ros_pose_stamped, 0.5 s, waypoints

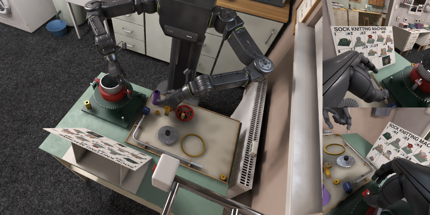R 497 -160 230, -17 37 -91, 91 41 0, 32, tips 13 18 104, 20 62 105, 5 63 105, -8 34 55, -18 33 50. L 540 61 260, -20 -73 -65, -97 26 1, 25, tips 13 -13 104, 13 -65 105, 6 -36 62, -8 -34 56, -18 -33 50. Base. Camera 1046 237 981, -52 -18 -83, -38 92 4
right_pose: {position: {x: 0.4969, y: -0.1602, z: 0.2297}, orientation: {x: -0.530, y: -0.822, z: -0.112, w: 0.174}}
right_gripper: {position: 0.0318}
right_thumb: {thumb_x: 0.0128, thumb_y: 0.0179, thumb_z: 0.1040}
right_index: {index_x: 0.0196, index_y: 0.0618, index_z: 0.1052}
right_middle: {middle_x: 0.0051, middle_y: 0.0628, middle_z: 0.1047}
right_ring: {ring_x: -0.0084, ring_y: 0.0341, ring_z: 0.0546}
right_little: {little_x: -0.0178, little_y: 0.0330, little_z: 0.0496}
left_pose: {position: {x: 0.5399, y: 0.0612, z: 0.2601}, orientation: {x: 0.556, y: -0.718, z: 0.251, w: 0.335}}
left_gripper: {position: 0.0249}
left_thumb: {thumb_x: 0.0131, thumb_y: -0.0133, thumb_z: 0.1041}
left_index: {index_x: 0.0130, index_y: -0.0653, index_z: 0.1052}
left_middle: {middle_x: 0.0057, middle_y: -0.0364, middle_z: 0.0622}
left_ring: {ring_x: -0.0085, ring_y: -0.0340, ring_z: 0.0555}
left_little: {little_x: -0.0181, little_y: -0.0326, little_z: 0.0501}
base: {forward: 0.0000, left: 0.0000, turn_left: 0.000}

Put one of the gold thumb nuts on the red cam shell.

right_pose: {position: {x: 0.4919, y: -0.0245, z: 0.1497}, orientation: {x: -0.380, y: -0.913, z: -0.058, w: 0.133}}
right_gripper: {position: 0.0380}
right_thumb: {thumb_x: 0.0129, thumb_y: 0.0146, thumb_z: 0.1045}
right_index: {index_x: 0.0197, index_y: 0.0648, index_z: 0.1053}
right_middle: {middle_x: 0.0051, middle_y: 0.0644, middle_z: 0.1051}
right_ring: {ring_x: -0.0085, ring_y: 0.0340, ring_z: 0.0556}
right_little: {little_x: -0.0180, little_y: 0.0330, little_z: 0.0503}
left_pose: {position: {x: 0.5534, y: 0.1484, z: 0.2832}, orientation: {x: 0.508, y: -0.727, z: 0.259, w: 0.383}}
left_gripper: {position: 0.0250}
left_index: {index_x: 0.0130, index_y: -0.0660, index_z: 0.1050}
left_middle: {middle_x: 0.0057, middle_y: -0.0364, middle_z: 0.0628}
left_ring: {ring_x: -0.0085, ring_y: -0.0340, ring_z: 0.0556}
left_little: {little_x: -0.0179, little_y: -0.0327, little_z: 0.0502}
